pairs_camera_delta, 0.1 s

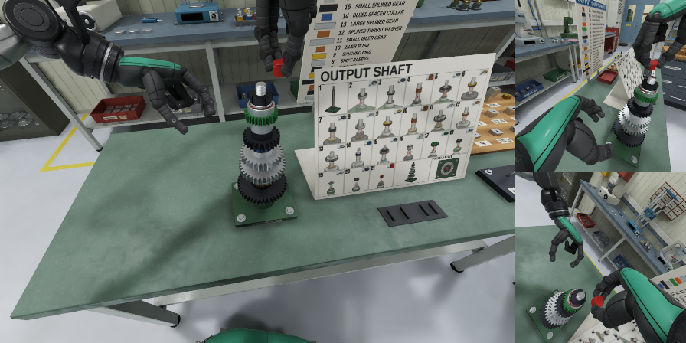R 32 -151 272, 3 66 75, -48 -65 60, 14, tips 15 32 124, 24 60 126, 6 62 125, -10 43 56, -22 42 51. L -117 -102 373, 52 78 34, -59 62 -52, 50, tips 15 -14 124, 24 -79 125, 6 -79 125, -10 -40 66, -21 -39 60. Base. Camera 432, -3 -66 -75

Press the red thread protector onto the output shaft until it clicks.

R: position x=-3 y=-2 z=-3 rotation rx=+0.4 ry=-0.9 rz=-0.2 grip=-13 thumb thumb_x=+2 thumb_y=+13 thumb_z=-4 index index_x=-2 index_y=-8 index_z=-2 middle middle_x=+0 middle_y=-5 middle_z=-2 ring ring_x=+0 ring_y=+0 ring_z=+0 little little_x=+0 little_y=+0 little_z=+0 | L: position x=+1 y=+0 z=+0 grip=+1 thumb thumb_x=+0 thumb_y=+0 thumb_z=+0 index index_x=+0 index_y=+0 index_z=+0 middle middle_x=+0 middle_y=-1 middle_z=+0 ring ring_x=+0 ring_y=+0 ring_z=+0 little little_x=+0 little_y=+0 little_z=-1 | base forward=+0 left=+0 turn_left=+0.0
